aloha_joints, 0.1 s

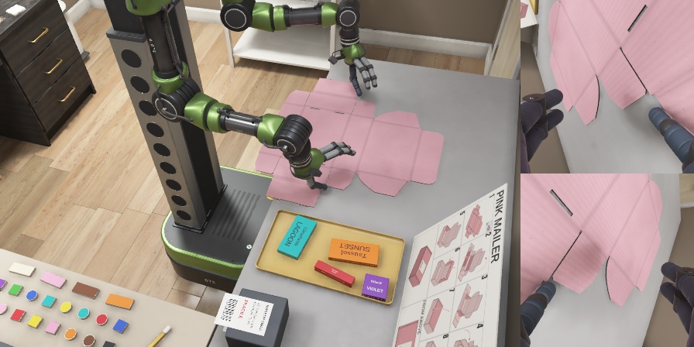R joints 9 -8 104 8 -91 -58, 490 -179 64, 50 58 -64, 41 49 77, 111, tips 0 -64 146, 12 64 146, -12 64 146. L joints 11 -8 103 9 -90 -61, 489 189 55, 50 -58 -64, -41 50 -77, 91, tips 0 53 146, 12 -54 147, -12 -54 147. Torso joints 694. Base. Camera 697 -1079 1096, -29 60 -75, 93 34 -9
[0.192, -0.136, 1.797, 0.149, -1.564, -1.056, 0.72, 0.000, 0.053, 0.146, 0.012, -0.054, 0.147, -0.012, -0.054, 0.147, 0.160, -0.137, 1.823, 0.145, -1.585, -1.017, 0.88, 0.000, -0.064, 0.146, 0.012, 0.064, 0.146, -0.012, 0.064, 0.146, 0.694, 0.000, 0.000, 0.000]

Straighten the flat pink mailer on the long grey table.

[0.200, -0.130, 1.834, 0.166, -1.604, -1.092, 0.82, 0.000, 0.065, 0.144, 0.012, -0.053, 0.147, -0.012, -0.053, 0.147, 0.146, -0.168, 1.895, 0.147, -1.607, -1.030, 1.00, 0.000, -0.081, 0.140, 0.012, 0.064, 0.146, -0.012, 0.064, 0.146, 0.693, 0.000, 0.000, 0.000]
